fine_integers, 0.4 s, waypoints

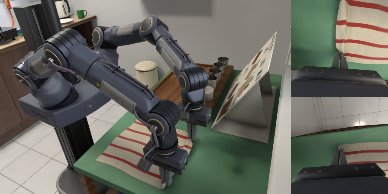R 647 -234 26, -2 0 -100, -100 -5 2, 2. L 632 -28 27, -1 0 -100, -100 -5 1, 4. Base. Camera 889 -600 571, -53 68 -51, 82 56 -10
64669,-23439,2590,22644,-21609,-176,248,63212,-2788,2663,22687,-21582,-59,356,0,0,0

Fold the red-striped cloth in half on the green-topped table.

63561,-23590,4590,22691,-21614,-197,34,61822,-2526,4663,22726,-21617,-26,504,54,-19,6
